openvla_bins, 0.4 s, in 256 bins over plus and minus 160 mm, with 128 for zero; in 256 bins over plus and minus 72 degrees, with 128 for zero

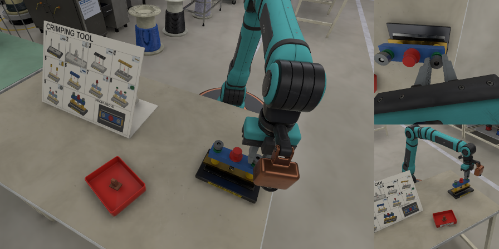R 178 87 530, -3 69 72, 99 13 -9, 23. Base. Camera 564, 3 -69 -73

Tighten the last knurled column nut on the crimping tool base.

128 128 128 127 187 190 0 128 128 128
